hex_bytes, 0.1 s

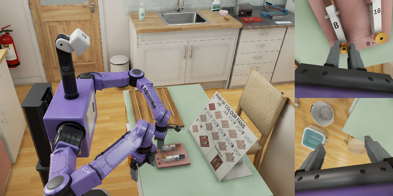R -8 859 739, 0 100 0, 66 0 75, 94. L 84 1053 1083, 0 100 0, -31 0 -95, 23. Base. Camera 1910, 1 56 83, 100 -1 0

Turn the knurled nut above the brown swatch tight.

8008008008008008000008008008008007FC998CFC800800800
